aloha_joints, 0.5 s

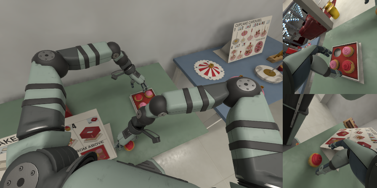R joints 98 4 76 119 39 -11 -105, 218 106 105, 0 0 -100, -68 74 0, 80, tips 12 -8 104, 20 83 106, 6 86 105, -8 34 55. L joints 104 35 66 81 48 -42 -131, 513 133 135, -1 0 -100, 16 99 0, 62, tips 13 -2 105, 20 -77 106, 6 -77 105, -8 -34 55. Torso joints 784. Base. Head 14 55. Camera 125 19 656, 56 14 -82, 24 -97 0
[1.823, 0.614, 1.147, 1.409, 0.840, -0.739, -2.280, 0.77, 0.013, -0.002, 0.105, 0.020, -0.077, 0.106, 0.006, -0.077, 0.105, -0.008, -0.034, 0.055, 1.712, 0.064, 1.323, 2.069, 0.673, -0.199, -1.829, 0.99, 0.012, -0.008, 0.104, 0.020, 0.083, 0.106, 0.006, 0.086, 0.105, -0.008, 0.034, 0.055, 0.784, 0.000, 0.000, 0.000, 0.244, 0.958]

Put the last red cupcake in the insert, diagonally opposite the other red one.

[1.816, 0.614, 1.146, 1.407, 0.835, -0.736, -2.283, 0.78, 0.013, -0.002, 0.105, 0.020, -0.077, 0.106, 0.006, -0.078, 0.105, -0.008, -0.033, 0.055, 1.608, 0.051, 1.228, 2.006, 0.646, -0.134, -1.944, 0.83, 0.012, -0.001, 0.105, 0.020, 0.077, 0.105, 0.006, 0.079, 0.105, -0.008, 0.034, 0.054, 0.787, 0.000, 0.000, 0.000, 0.243, 0.955]
